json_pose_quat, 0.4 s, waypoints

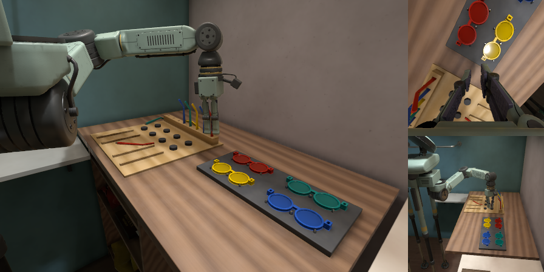R 644 17 921, 1 -11 -99, -88 -47 4, 20. Base. Camera 207 -403 1135, 64 67 -37, 73 -68 3
{"arm": {"position": [0.644, 0.017, 0.921], "rotation": [0.042, 0.858, -0.511, 0.033], "gripper": 0.020}, "base": [0.000, 0.000, 0.000]}

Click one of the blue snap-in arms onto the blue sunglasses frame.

{"arm": {"position": [0.677, 0.083, 0.963], "rotation": [0.022, 0.954, -0.299, 0.019]}}
